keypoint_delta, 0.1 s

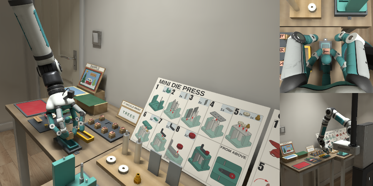R -222 359 569, 43 82 -38, -89 46 -1, 42, tips 0 -49 146, 47 -15 147, 11 14 148, 12 -17 93, -17 -6 149. Base. Camera 425, 3 30 95, 99 -11 0

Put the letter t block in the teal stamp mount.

R504511497491502499518491498t500500500i500500500m486488490r500500500l516510490 B500500500
